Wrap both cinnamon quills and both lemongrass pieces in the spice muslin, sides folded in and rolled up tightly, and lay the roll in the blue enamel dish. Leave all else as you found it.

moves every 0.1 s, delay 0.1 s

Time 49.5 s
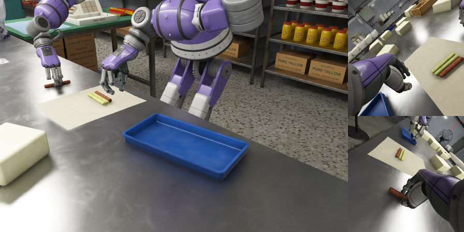C527 R387613540500600500551500414013t515530624i524557626m507557626r490540566e393538624 L455595481499600500585501552018t515470624i524437626m506437625r490460566e544532461

Rt501513497i499495498m499498498r500500497
Rm500496498
Ri499493498m500494498r500500497
Rr500500497
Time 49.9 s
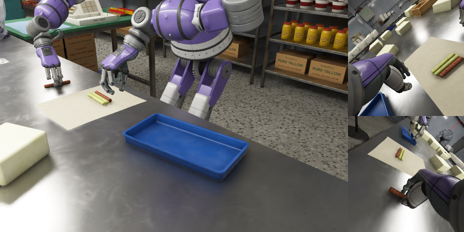C527 R387613540500600501551500414010t515532624i524558625m506559625r490540563e393538624 L455595481499600500585501552018t515470624i524437626m506437625r490460566e544532461

hold
Rr500500497
R500499500
R500494500m500495498r500501497
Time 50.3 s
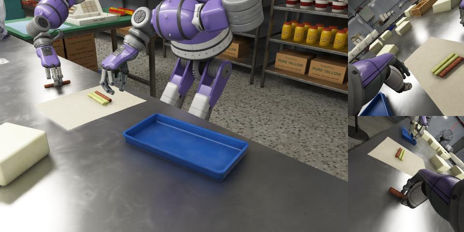C527 R387613540500600501551500414010t515532624i524557626m506558625r490540560e393538624 L455595481499600500585501552018t515470624i524437626m506437625r490460566e544532461

R500487499
R504478497499503500500
R510473493500509500500r500501498
R520475488500517500500
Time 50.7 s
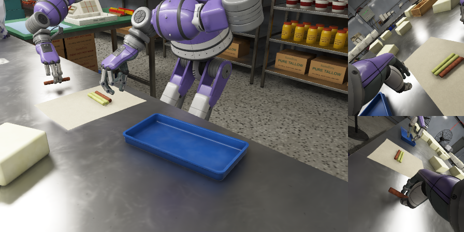C527 R387608539500600500550500413010t515532624i524557626m507558625r490541557e392536625 L455595481499600500585501552018t515470624i524437626m506437625r490460566e544532461

R529481482500523500500
R534488479500527500500
R535491478499528499500e502513494
R538496476499530499500e505527488
